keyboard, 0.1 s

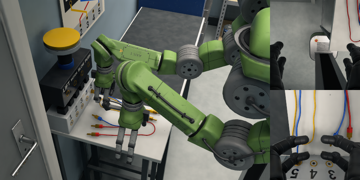R -99 865 900, -2 100 0, -22 0 -98, 21, tips 18 -18 130, 18 19 131, -18 19 131, -18 -19 131. L 10 745 595, 0 100 0, 30 0 95, 126, tips 18 74 147, 18 -74 147, -18 -74 147, -18 74 147. Base. Camera 932, 2 67 74, 100 -3 0

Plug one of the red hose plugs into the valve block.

R> d4 f4 s23 q2
